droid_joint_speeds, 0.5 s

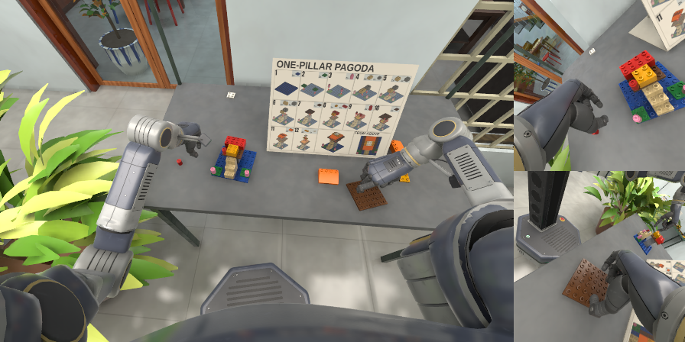R joints 85 58 -86 74 94 -97 -108, 352 -396 35, 0 0 -100, -14 99 0, 36, tips 15 11 112, 15 82 113, 6 44 75, -10 40 66, -21 39 59. L joints 34 30 -53 97 20 -78 10, 530 133 85, 0 0 -100, -97 26 0, 8, tips 15 -30 124, 15 -63 125, 7 -42 71, -10 -41 64, -21 -39 58. Torso joints 539. Base. Camera 100 -9 644, 51 -6 -86, -12 -99 0

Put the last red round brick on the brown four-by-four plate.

[0.00, 0.00, 0.00, 0.00, 0.00, 0.00, 0.00, 0.62, 0.000, 0.000, 0.000, 0.000, 0.000, 0.000, 0.000, 0.000, 0.000, 0.000, 0.000, 0.000, 0.000, 0.000, 0.000, 0.33, -0.07, 0.04, -0.14, 0.10, 0.17, -0.32, 0.91, 0.000, 0.000, 0.000, 0.000, 0.000, 0.000, -0.001, -0.003, 0.005, 0.000, 0.002, 0.004, -0.001, 0.001, 0.002, -0.001, 0.000, 0.000, 0.000]
